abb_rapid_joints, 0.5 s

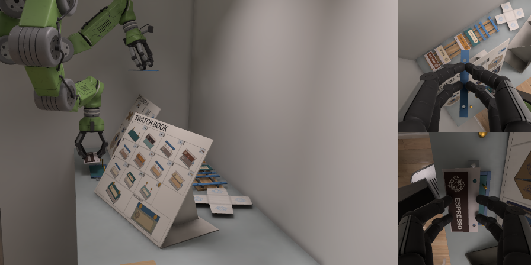R joints -48 -34 60 68 38 -115 106, 294 39 71, 0 0 -100, 94 -34 0, 38, tips 18 -27 146, 18 26 146, -18 27 146, -18 -29 146. L joints -7 -9 90 51 81 -148 113, 538 62 411, 26 -36 -90, -82 -58 0, 0, tips 18 7 146, 18 -6 146, -18 -10 147, -18 9 147. Torso joints 828. Base. Camera -270 -1298 496, 62 76 -22, 78 -62 6
T_ROB_R: MoveAbsJ [-48.1,-34.0,59.6,68.1,38.0,-114.9,106.4], vmax, fine, tool0;
T_ROB_R: g_MoveTo 37.6;
T_ROB_R: Set_thumb [18.4,-27.2,145.5];
T_ROB_R: Set_index [18.4,26.4,145.9];
T_ROB_R: Set_middle [-18.4,26.8,145.8];
T_ROB_R: Set_ring [-18.4,-29.5,146.3];
T_ROB_L: MoveAbsJ [-6.6,-9.3,90.5,51.2,80.8,-147.7,113.1], vmax, fine, tool0;
T_ROB_L: g_MoveTo 0.0;
T_ROB_L: Set_thumb [18.4,6.7,145.9];
T_ROB_L: Set_index [18.4,-6.4,146.1];
T_ROB_L: Set_middle [-18.4,-9.6,146.6];
T_ROB_L: Set_ring [-18.4,9.5,146.6];
Set_torso [827.5];
Set_base [0.0,0.0,0.0];

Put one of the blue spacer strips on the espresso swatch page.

T_ROB_R: MoveAbsJ [-40.9,-33.3,58.4,67.2,40.7,-115.0,99.3], vmax, fine, tool0;
T_ROB_R: g_MoveTo 22.8;
T_ROB_R: Set_thumb [18.4,-24.9,145.2];
T_ROB_R: Set_index [18.4,20.7,144.6];
T_ROB_R: Set_middle [-18.4,20.8,144.4];
T_ROB_R: Set_ring [-18.4,-20.8,144.2];
T_ROB_L: Set_thumb [18.4,4.6,144.9];
T_ROB_L: Set_index [18.4,-3.0,144.8];
T_ROB_L: Set_middle [-18.4,-3.7,144.4];
T_ROB_L: Set_ring [-18.4,3.6,144.4];
Set_base [-0.1,0.0,0.0];
